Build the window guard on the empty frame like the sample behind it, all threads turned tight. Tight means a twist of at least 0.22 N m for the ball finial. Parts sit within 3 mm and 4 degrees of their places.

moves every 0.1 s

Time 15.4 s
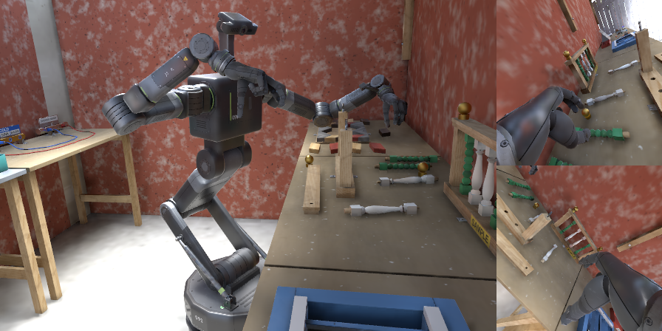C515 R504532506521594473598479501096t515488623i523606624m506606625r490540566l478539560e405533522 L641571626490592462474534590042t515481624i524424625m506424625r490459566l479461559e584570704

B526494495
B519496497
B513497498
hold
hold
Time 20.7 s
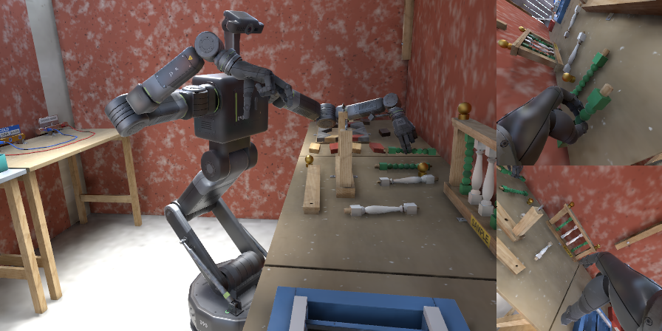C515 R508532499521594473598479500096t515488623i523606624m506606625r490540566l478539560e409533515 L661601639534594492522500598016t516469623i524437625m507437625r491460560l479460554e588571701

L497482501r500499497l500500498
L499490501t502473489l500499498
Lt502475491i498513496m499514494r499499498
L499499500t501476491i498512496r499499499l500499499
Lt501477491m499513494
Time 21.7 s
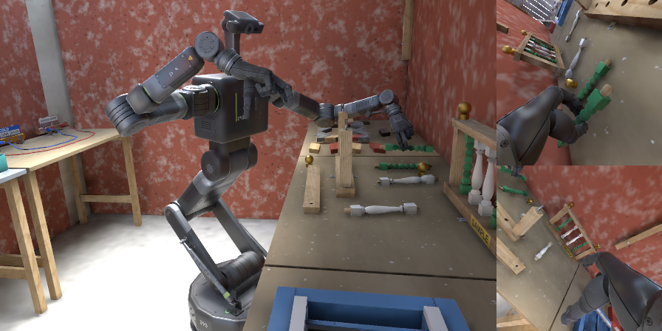C515 R508532499521594473598479500096t515488623i523606624m506606625r490540566l478539560e409533515 L656599636534594492522500598017t515469624i523437625m507437625r490457556l478458551e587571703

L489504492
L492502494t502475491i499512496m498514494
L495501496t501482494i499509497m498511495
L496501498t501483495i499508498m499510496
L498500499
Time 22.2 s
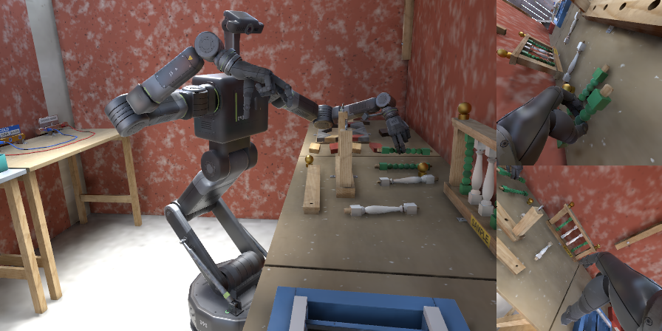C515 R508532499521594473598479500096t515488623i523606624m506606625r490540566l478539560e409533515 L652601633534594492522500598017t515470624i524438625m506438625r490457556l478458551e585573704

Lt501482494
L500498500
hold
hold
L501506500
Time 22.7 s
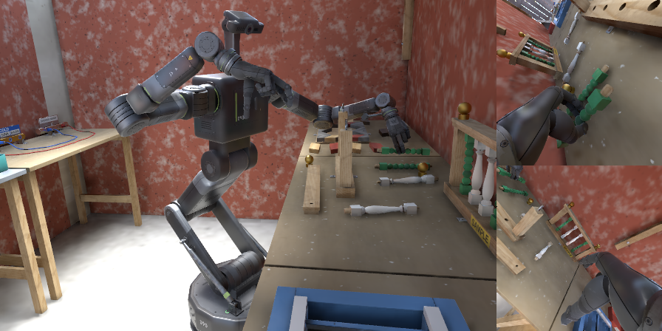C515 R508532499521594473598479500096t515488623i523606624m506606625r490540566l478539560e409533515 L652601633534594492522500598017t515470624i524437625m506437625r490457556l478458551e585573704

L502513500
L503518500
L503517500
L502517499500500501500
L502516500
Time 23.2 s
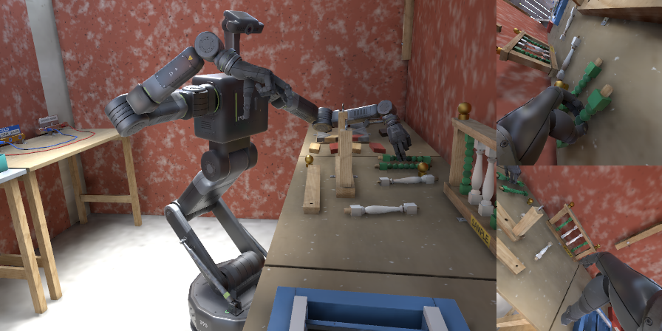C515 R508532499521594473598479500096t515488623i523606624m506606625r490540566l478539560e409533515 L653610633533594492522501598017t515470624i524437625m506437625r490457556l478458551e584576702

L502509500
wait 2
L499499500
hold
Lt500490497i499505498m500505498
Lt500499500i500501500m500501500
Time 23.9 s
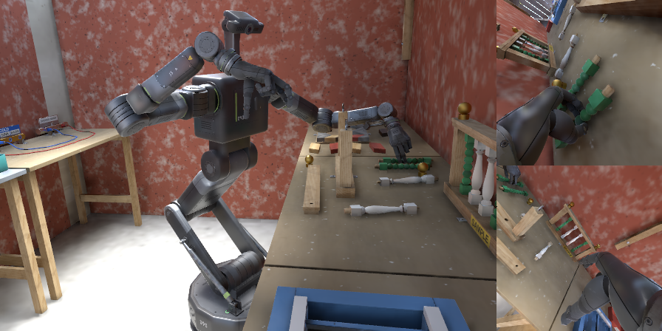C515 R508532499521594473598479500096t515488623i523606624m506606625r490540566l478539560e409533515 L654612633533594492522501598018t515470624i524437625m506437625r490457556l478458551e584577701

Lt500501500i500499500m500499500
Lt500501500i500498500m500498500
Lt500501500i500497500m500498500
Lt500502500i500497500m500497500
Lt500508500i500492500m500491500r500502504l500501501
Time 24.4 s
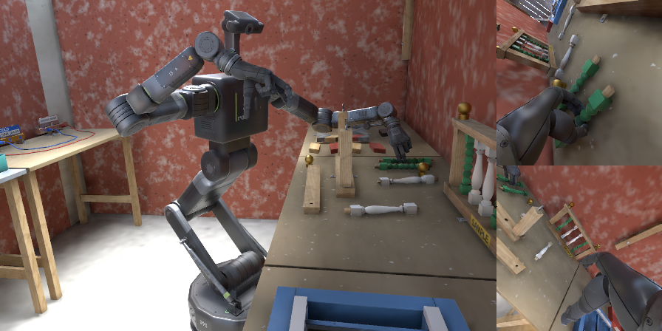C515 R508532499521594473598479500096t515488623i523606624m506606625r490540566l478539560e409533515 L654612633533594492522501598023t515473624i524434625m506434626r490457556l478458551e584577701

Lt500509500i500491500m500490500r500501503l500502505
Lr500502507l500501504
Lr500500504l500501503
Lr500500504l500500502
Lt500501500r500500502
Lr500500502l501500502
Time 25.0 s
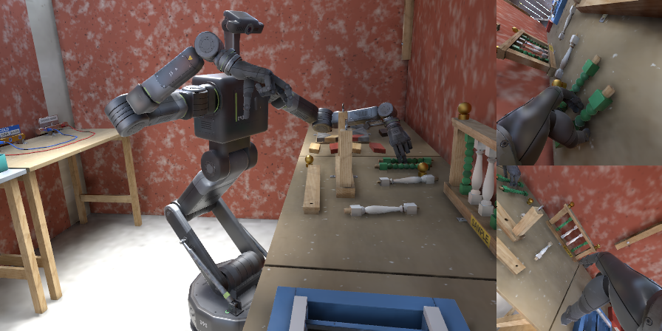C515 R508532499521594473598479500096t515488623i523606624m506606625r490540566l478539560e409533515 L654612633533594492522501598042t515482624i524425625m506424626r490459564l478460557e584577701

hold
L499498500r500501501l500500502
Lr500501501
L499494500r500501501l500500501
L498487501
L496478501l501501501
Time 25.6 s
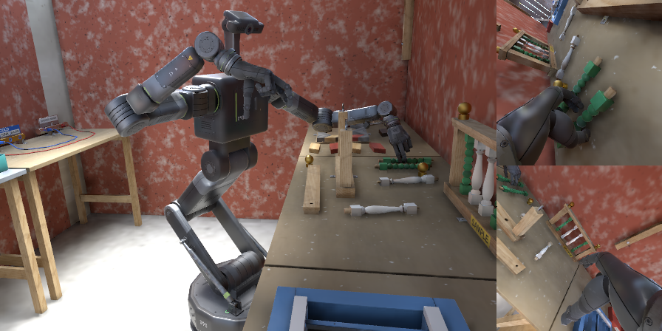C515 R508532499521594473598479500096t515488623i523606624m506606625r490540566l478539560e409533515 L654610632533594492522501598042t515482624i524425625m506424626r490460566l478460559e584576702

L495472501
L495471501
L496474501
L497483501
L498491500
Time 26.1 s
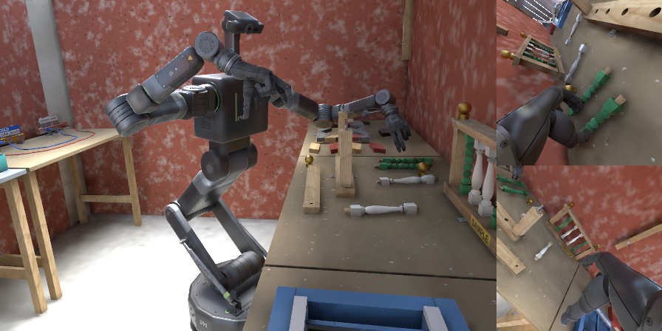C515 R508532499521594473598479500096t515488623i523606624m506606625r490540566l478539560e409533515 L652598633533594492522501598042t515482624i524425625m506424626r490460566l479461560e586572704

L499498500
hold
hold
hold
L499489503502494501500
L498477506503487502500
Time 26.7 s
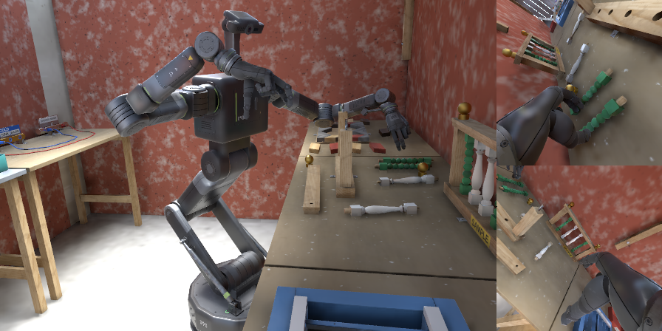C515 R508532499520594473598479500096t515488623i523606624m506606625r490540566l478539560e409533515 L651594634532595495517499599042t515482624i524425625m506424626r490460566l479461560e586571705

L498461511505479502500
L497453515507474503500
L496445519508470503500
L495443522508468504500
L495444525508467504500
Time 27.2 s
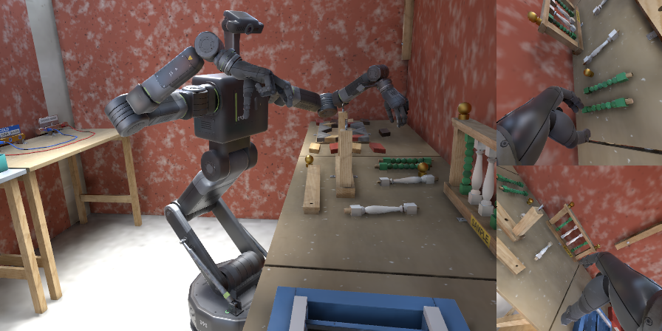C515 R508532499521594473598479500096t515488623i523606624m506606625r490540566l478539560e409533515 L650570644523595521470487594042t515482624i524425625m506424626r490460566l479461560e590560708

L496446528507466504500
L495450532507466503500e511471495
L494454535506467503500e506465504
L493460540506467502500e501463511
L493467545505467502500e496466515
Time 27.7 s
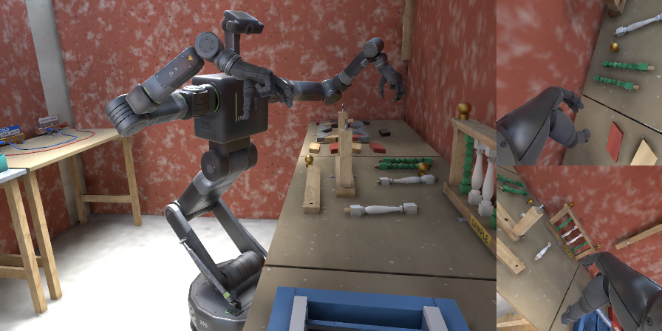C515 R508532499520594473598479500096t515488623i523606624m506606625r490540566l478539560e409533515 L647548660503592538427476564042t515482624i524425625m506424626r490460566l479461560e594544708

L493476550504466501500e491474519
L493484554503466500500e485475526
L493498557503466499500e480484529
L492508560502467499500e476490532
L493521559502468498500
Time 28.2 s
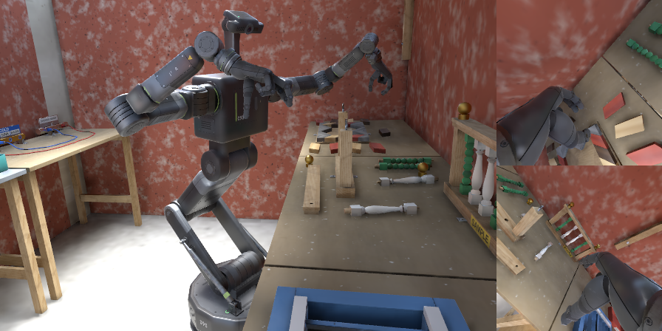C515 R508532499521594473598479500096t515488623i523606624m506606625r490540566l478539560e409533515 L644544691478590537404474506042t515482624i524425625m506424626r490460566l479461560e586533721

L495529557502469497500
L497535551502471496500
L498537544502474496500
L499532532502480496500
L500523521501485497500
